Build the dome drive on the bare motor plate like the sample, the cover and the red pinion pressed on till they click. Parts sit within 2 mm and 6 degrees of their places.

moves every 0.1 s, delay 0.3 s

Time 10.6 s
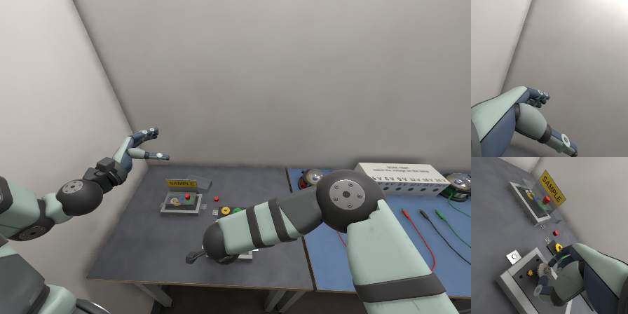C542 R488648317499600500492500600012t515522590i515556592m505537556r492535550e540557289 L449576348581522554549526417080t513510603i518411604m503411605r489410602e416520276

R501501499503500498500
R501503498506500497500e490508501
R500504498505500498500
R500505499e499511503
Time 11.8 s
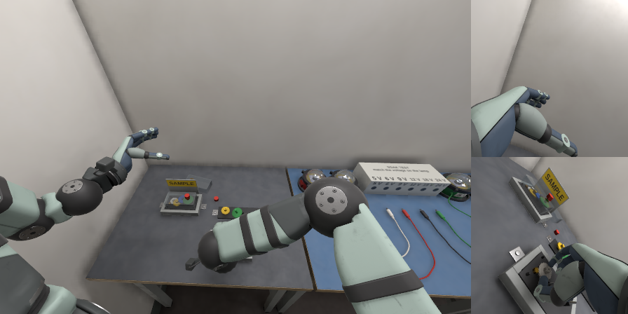C542 R489653317502600505492495600012t515522590i515556592m505537556r492535550e538563291 L449575348581522554549526417080t513510603i518411604m503411605r489410602e416519276

Rt500501500i500499500
Rt500499500i500501500
hold
Rt500498500i500502500
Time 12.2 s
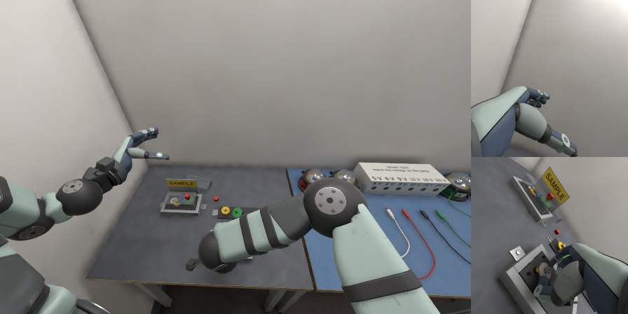C542 R489653317502600505492495600012t515522591i515556592m505537556r492535550e538563291 L449575348581522554549526417080t513510603i518411604m503411605r489410602e416519276

Rt499496500i499504500m500500502r500499502
Rt499495500i499506500m500500504r500499503
Rm500500505r500499504
Rm500500504r500500503
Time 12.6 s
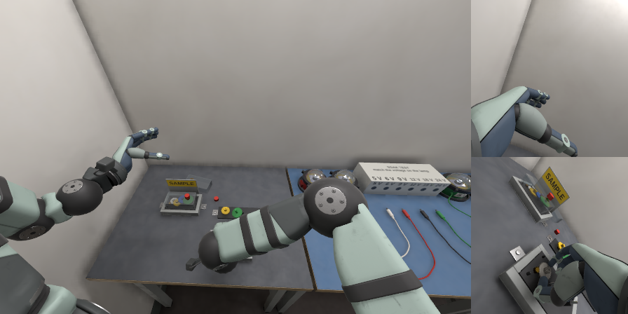C542 R489653317502600505492495600014t515521590i515557592m505537556r492535550e538563291 L449575348581522554549526417080t513510603i518411604m503411605r489410602e416519276

Rr500500502
hold
Rm500500501r500500501
hold
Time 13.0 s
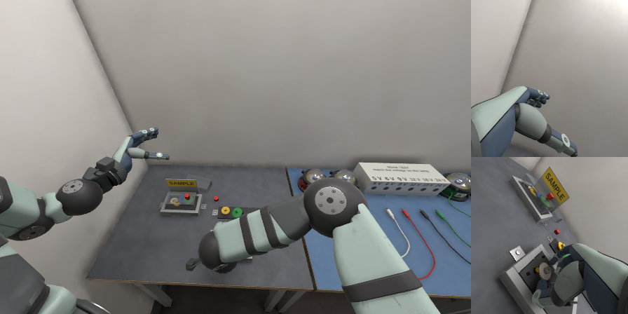C542 R489653317502600505492495600021t514516590i514563592m505537562r492534555e538563291 L449575348581522554549526417080t513510603i518411604m503411605r489410602e416519276

hold
R500492499t499497500i499503500
R501484500t499496500
R502477508500498500500
R502474519499496501500
R503479533498495501500
R504487542498495501500
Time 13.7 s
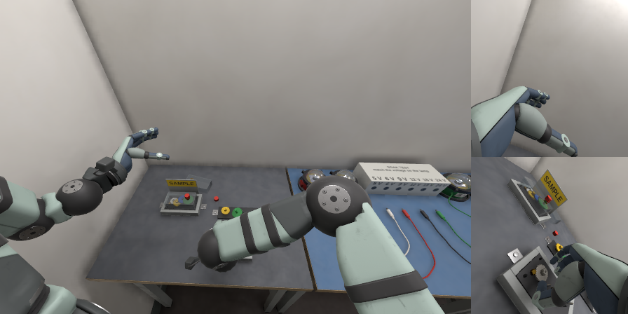C542 R489648318502600505491495599025t513513590i513565592m505537562r492534555e540559290 L449575348581522554549526417080t513510603i518411604m503411605r489410602e416519276

R504495547498495501500
R504501545498495501500
R503509535498495501500e503517505
R502513523499496501500e501519505
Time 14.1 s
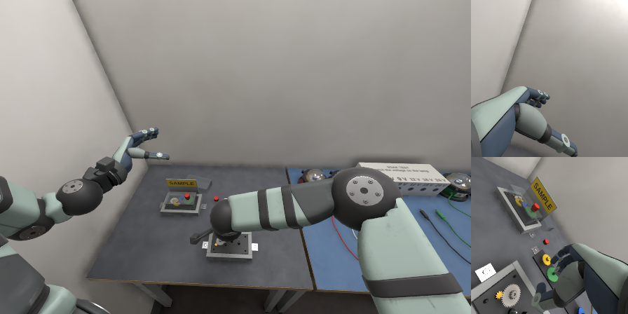C542 R489641333500600503484497599027t513512590i513566592m505537562r492534555e547557290 L448575348581522554549526417080t513510603i518411604m503411605r489410602e415519276

R502509511
hold
R500500498
R500499498500500500500
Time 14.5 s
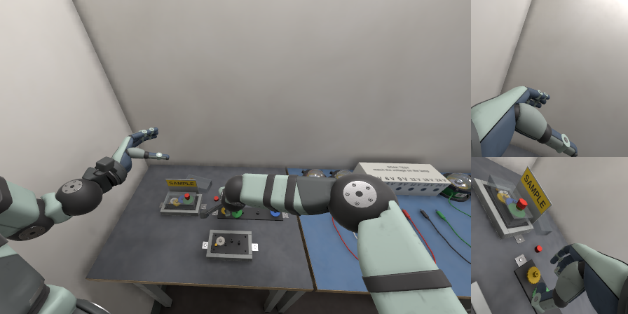C542 R491645347499600500478500598027t513512590i513566592m505537562r492534555e548563292 L448575348581522554549526417080t513510603i518411604m503411605r489410602e416519275

hold
hold
R501506499
R501512500500500501500
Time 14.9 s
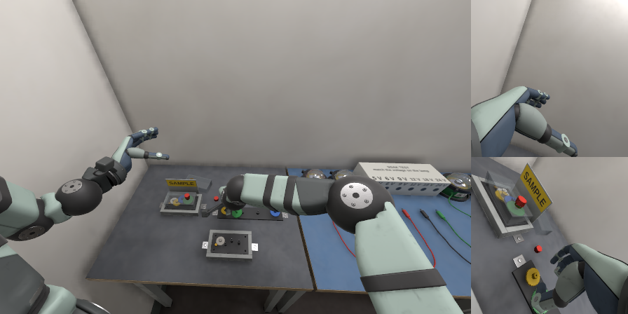C542 R491645347500600500478500598027t513512590i513566592m505537562r492534555e548563292 L448575348581522554549526417080t513510603i518411604m503411605r489410602e416519276

R501517500
R502520500t500501500i500499500
R501518499i500498499
R501512499t501504500i501495499m500500498r500500498
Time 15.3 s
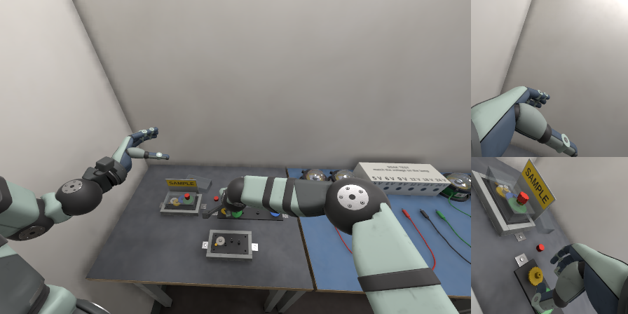C542 R491650348499600500478500598027t513512590i513566592m505537562r492534555e548566293 L448575348581522554549526417080t513510603i518411604m503411605r489410602e416519276

R501505499t500501500i500499500m500500501r500500501
R501501498t501501500i500501500m500500501r500500501
Rm500500501r500500501
Ri500498500
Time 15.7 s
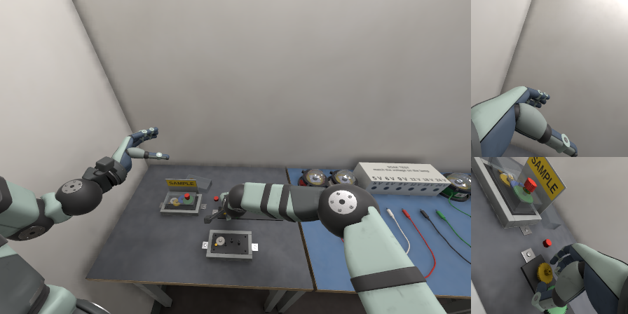C542 R491656348499600500478500598022t513514590i514562591m505537561r492534554e547570293 L448575348581522554549526417080t513510603i518411604m503411605r489410602e416519276

Rt500504500i500495500
hold
Rt500504500i500495500
Ri500495500
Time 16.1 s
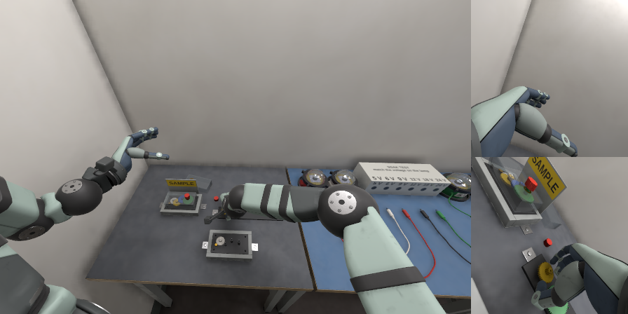C542 R491656347499600500478500598022t514515590i514562591m505537563r492534556e547570293 L448575348581522554549526417080t513510603i518411604m503411605r489410602e416519276

Rt500502500
Rt500499500i500499500
Rt500502499i500498499m500500498r500500498
Rt500503499m500500497
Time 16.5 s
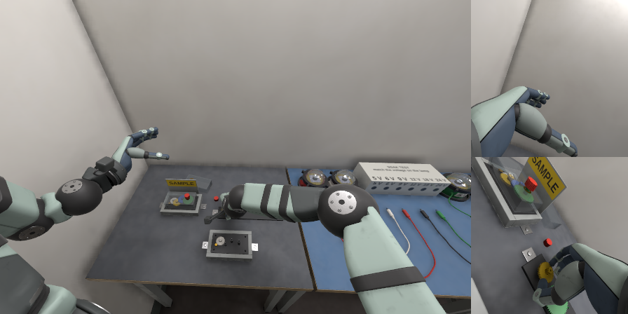C542 R491656347499600500478500598016t514518591i514557592m505537563r492534555e547570293 L448575348581522554549526417080t513510603i518411604m503411605r489410602e416519276

Rt501505499i501495499r500500497
Rm500500497
Rm500500497r500500498
Ri501495498r500500498
R501499499m500500497r500500498
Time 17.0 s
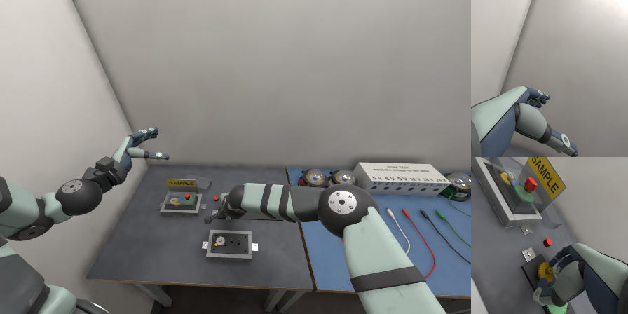C542 R491656348499600500478500598015t514519590i514557592m505537560r492534553e547570293 L448575348581522554549526417080t513510603i518411604m503411605r489410602e416519276

R501495499
R500488498m500500498r500501498
R501478492500501500500
R501472483500503500500
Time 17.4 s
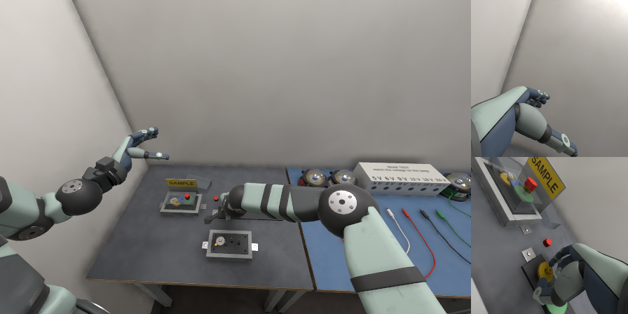C542 R491655347499600500478500598015t514519591i515557592m505537556r492534551e547569293 L448575348581522554549526417080t513510603i518411604m503411605r489410602e416519276

R502474467500505500500
R503481453500505500500e507482496
R504489446500505500500e502488497
R503496446500506500500
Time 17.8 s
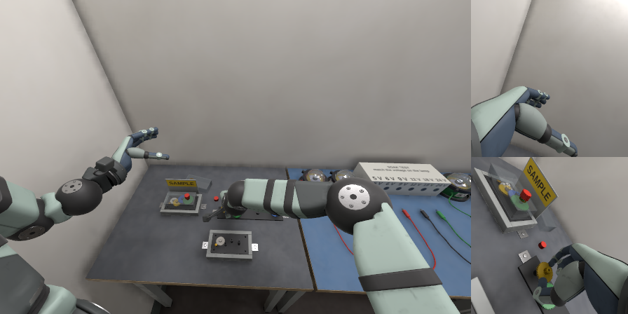C542 R491646342499600500481500598015t514519591i515557592m505537555r492535549e549561291 L448575348581522554549526417080t513510603i518411604m503411605r489410602e416519275

R502506456499505500500
R502513468499504499500
R502510482
R501504493500501500500
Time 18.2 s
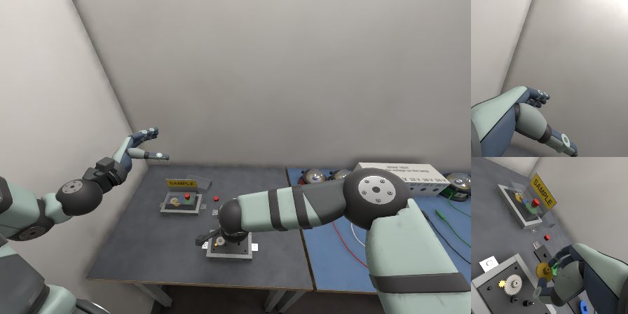C542 R492643321498600500489500599015t514519591i515557592m505537555r492535549e548557291 L448575348581522554549526417080t513510603i518411604m503411605r489410602e415520276

hold
hold
hold
R500499499
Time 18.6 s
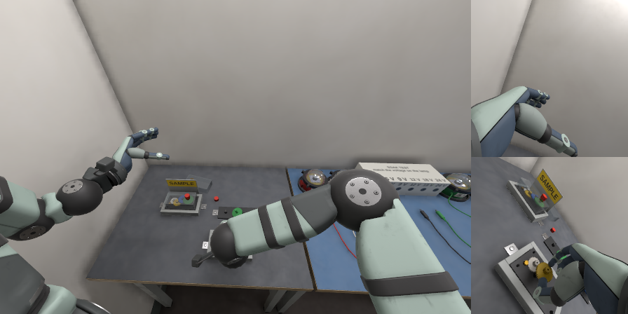C542 R493647315498600500492500600015t514519591i515557592m505537555r492535549e546558291 L449575348581522554549526417080t513510603i518411604m503411605r489410602e416519276

hold
R501499499500500504500
R502499499499500508500
R502499499499500510500
R502500498500500509500
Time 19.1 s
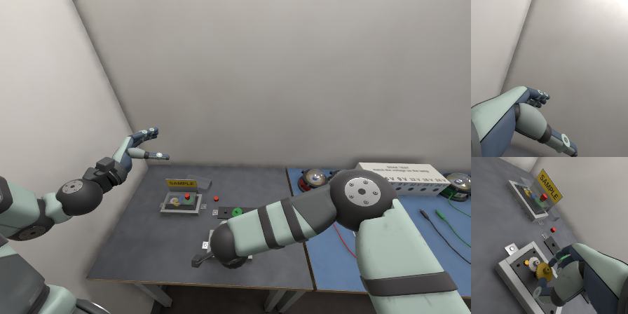C542 R492646315496600499492500600015t514519591i515557592m505537555r492535549e547558291 L449575348581522554549526417080t513510603i518411604m503411605r489410602e416519276

R501500498500500506500
hold
hold
hold
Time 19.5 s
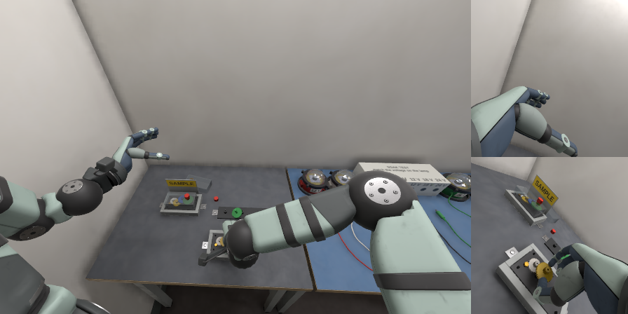C542 R492647315484599499492500600015t514519591i515557592m505537555r492535549e555560291 L448575348581522554549526417080t513510603i518411604m503411605r489410602e415519276

R501499499
hold
hold
R501501499
